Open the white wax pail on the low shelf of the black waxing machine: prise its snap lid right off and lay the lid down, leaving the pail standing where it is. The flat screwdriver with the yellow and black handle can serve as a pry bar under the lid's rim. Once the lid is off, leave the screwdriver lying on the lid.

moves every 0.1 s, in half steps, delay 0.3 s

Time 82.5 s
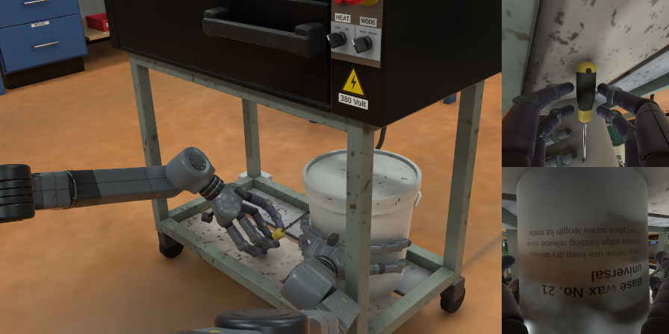C525 R547671516546520586412500547152t522385656i522615659m478614659r478386659e497609366 L500685542567574497523482596039t522529675i522471675m478471676r478530675e382610473

Rt500505505i500494503m500494503r500506503 Lt500496500i500504500m500505500r500496500
R503496500i500494503m500494503r500506503
Rt500504503i500494503m500499500r500499500 Lt500496500i500504500m500505500r500496500
Rt500503503i500495503m500501500r500499500 Lt500501500i500504500m500505500r500496500
Rt500504504i500495503m500501500
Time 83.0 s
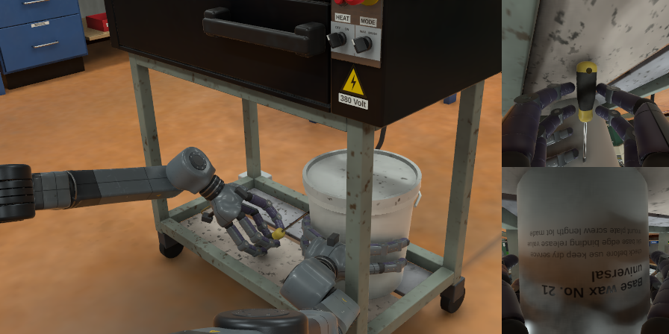C525 R547671516546520586412500547152t522390660i522610662m478610662r478390661e497610366 L501685542567574497524483596033t522526676i522474675m478475676r478527675e382610473

R504498502t500504504i500495504 Li500499500m500505500r500496500
Rt500505504i500495504r500500499 Lm500505500r500496500
Rt500505504i500500499m500500499 Lm500501500r500501500
Rt500504501i500493503m500495502r500505503 Lt500491497i500514496m500513495r500488496
Rt500513505i500477509m500481509r500517509 Lt500481493i500528489m500526487r500474489
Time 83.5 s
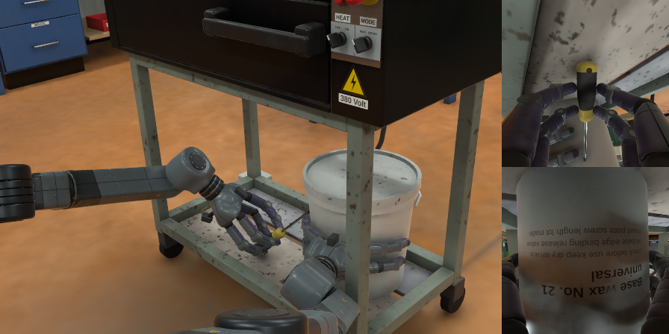C525 R547671516546520586412500547152t522395665i522605665m478611661r478388661e497610366 L500685542567574497524483596033t522527676i522475676m478480676r478523676e382610473

Rt500523508i500461513m500468514r500532514 Lt500474490i500537483m500536481r500464483
Rt500526510i500456514m500463515r500537515
Rt500526509 Li500534484
Ri500458512 Lr500467484
Lt500477490
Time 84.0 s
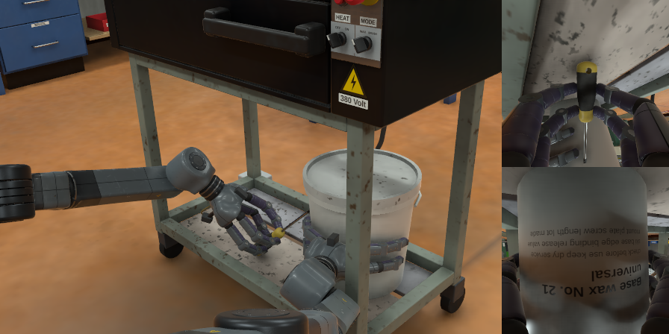C525 R547671516546520586412500547152t522397666i522602666m478607663r478392663e497610366 L500685542567574497524483596026t522524675i522478675m478482675r478520675e382610473

hold
hold
Rt500509507i500494505m500495505r500505505
Rt500511507i500490505
Ri500490505
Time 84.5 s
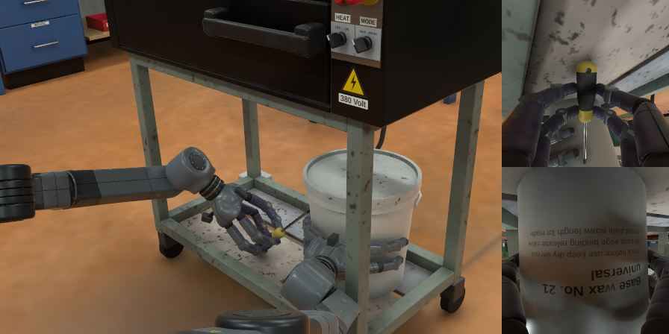C525 R547671516546520586412500547152t522398666i522602667m478607663r478392663e497609366 L500685542567574497524483596026t522524675i522478675m478482675r478520674e382610473

Rt500509505i500490505r500505504
hold
R503498500500500500500i500491506
Rt500508505i500491505m500493505
hold
